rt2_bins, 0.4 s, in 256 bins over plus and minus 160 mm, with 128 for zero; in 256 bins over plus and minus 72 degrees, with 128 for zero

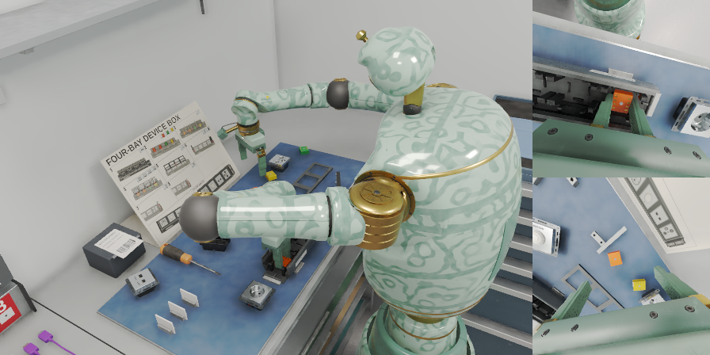R 600 -126 117, 0 -1 -100, 89 -46 1, 110. L 352 135 32, -1 0 -100, 1 100 0, 29. Base. Camera -121 884 904, 46 -69 -56, -86 -51 -8

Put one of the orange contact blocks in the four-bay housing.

0 128 128 128 128 128 128 0 127 128 117 128 128 128 255 128 128 128
